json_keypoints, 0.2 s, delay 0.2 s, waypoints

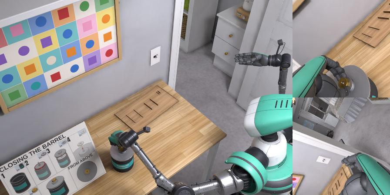R 448 -292 315, 50 86 -1, 79 -47 -39, 96, tips 15 -12 123, 21 106 124, 4 106 125, -13 107 122, -28 104 102. L 584 491 147, 1 0 -100, -97 23 -1, 19, tips 18 -27 124, 24 -60 125, 6 -61 125, -10 -43 56, -22 -42 51. Base. Camera -101 1040 1394, 48 -50 -72, -71 -70 1
{"right": {"points": [387.5, -395.4, 317.1, 402.0, -264.5, 338.1, 494.0, -318.9, 292.9], "thumb": [14.9, -12.0, 123.1], "index": [21.1, 105.6, 124.2], "middle": [3.9, 106.3, 125.3], "ring": [-12.6, 106.7, 121.6], "little": [-28.1, 104.4, 102.2]}, "left": {"points": [582.3, 490.9, 267.1, 564.9, 495.0, 146.9, 602.7, 486.2, 147.3], "thumb": [18.1, -26.9, 123.8], "index": [24.1, -60.0, 124.6], "middle": [5.9, -61.4, 124.8], "ring": [-9.8, -43.3, 55.6], "little": [-21.7, -41.6, 51.0]}, "base": [0.0, 0.0, 0.000]}

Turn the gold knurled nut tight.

{"right": {"points": [388.1, -394.8, 317.2, 402.6, -263.9, 338.1, 494.5, -318.3, 292.8]}, "left": {"points": [584.3, 491.7, 264.9, 564.2, 496.6, 144.7, 607.1, 486.3, 145.2], "thumb": [18.2, -24.1, 124.1], "index": [24.2, -63.4, 124.9], "middle": [6.1, -64.8, 125.0], "ring": [-10.0, -43.6, 55.3], "little": [-21.4, -41.6, 51.0]}, "base": [-0.2, -0.2, -0.001]}
